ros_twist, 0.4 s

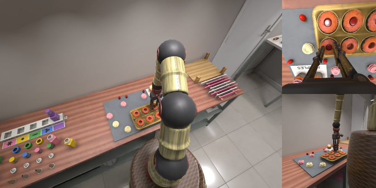R 433 -318 72, 0 0 -100, 26 97 0, 32. Camera 36 141 1045, 47 -36 -81, -61 -79 0

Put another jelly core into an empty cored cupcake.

twist: {linear: {x: 0.024, y: -0.006, z: 0.023}, angular: {x: 0.00, y: 0.00, z: 0.00}}
gripper: {position: 0.032}
